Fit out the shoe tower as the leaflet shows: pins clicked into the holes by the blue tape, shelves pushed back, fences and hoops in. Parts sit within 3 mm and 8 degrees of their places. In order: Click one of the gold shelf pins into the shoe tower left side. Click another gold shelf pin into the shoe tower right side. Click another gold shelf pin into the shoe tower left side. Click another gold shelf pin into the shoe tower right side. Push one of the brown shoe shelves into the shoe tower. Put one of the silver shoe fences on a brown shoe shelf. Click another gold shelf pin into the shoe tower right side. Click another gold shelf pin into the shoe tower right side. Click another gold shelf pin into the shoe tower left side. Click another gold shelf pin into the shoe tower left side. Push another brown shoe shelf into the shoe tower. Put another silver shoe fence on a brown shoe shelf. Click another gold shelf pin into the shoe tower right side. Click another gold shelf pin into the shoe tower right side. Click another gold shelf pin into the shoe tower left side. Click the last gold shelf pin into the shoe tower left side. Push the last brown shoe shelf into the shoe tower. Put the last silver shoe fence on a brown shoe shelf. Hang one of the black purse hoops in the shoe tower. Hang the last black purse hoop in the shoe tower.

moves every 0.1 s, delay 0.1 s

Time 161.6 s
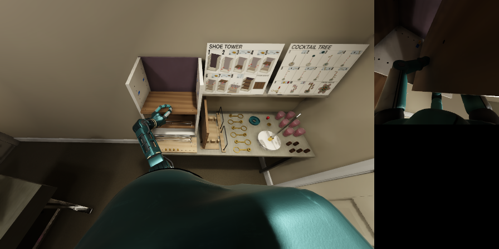C556 R468651386551500586498400502007t500476652i504502651m494503647e471635277 E477556

R501516517m527483472
R501521508m527483472
R500523502m527483472
R500520501i466480463m526485475
R500512502
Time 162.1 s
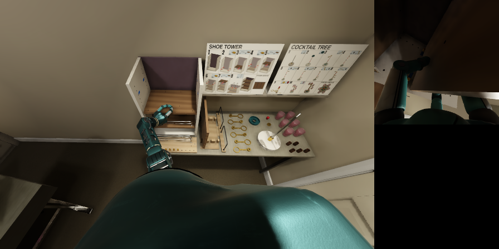C556 R468661393551501586498400502006t500476652i504502650m494503646e468629287 E477556

Rm526485476
hold
hold
R500502501497499500500t500528486i473484475m521488483
R500502500t500510496i489494493m508496495
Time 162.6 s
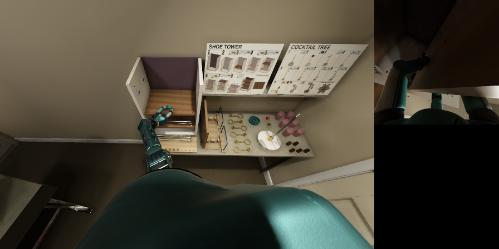C556 R468663393551500586498400502006t500476652i503502650m494503646e468628288 E477556

R500502500498500500500t500499500i501500500m500500501
R500502498t500499500m499500500
R498502491t500499500i501501500m499501500
R495503481t500499500i501500499m498501500
R493504474501500501500t500495499i505503499m493504501
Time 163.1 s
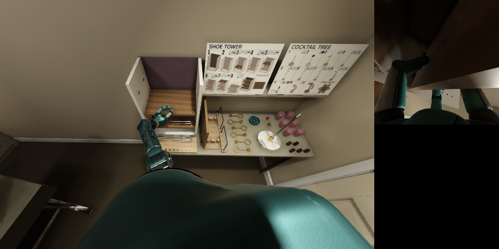C556 R468663391551502586498400504012t500473653i507504652m492504647e468629286 E477556

R493504471502500503500t500489499i517510499m484509503
R494503470502500505500t500491499i524514499m479512504
R494502469503500507500t500496500i522513500m486508504
R493501467504500508500t500502500i509505501
R494500467503500507500t500504500i500500501
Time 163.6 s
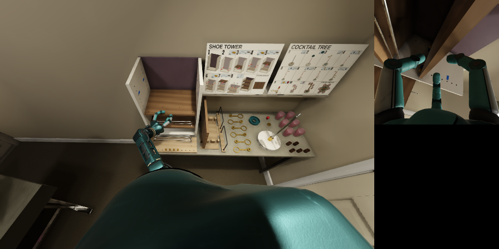C556 R464664375550503586507400499052t500464652i531518651m473516652e472637272 E477556

R496498477502500505500
R498497490500500501500
R500497505498500497500
R501497514497501495500
R502498512
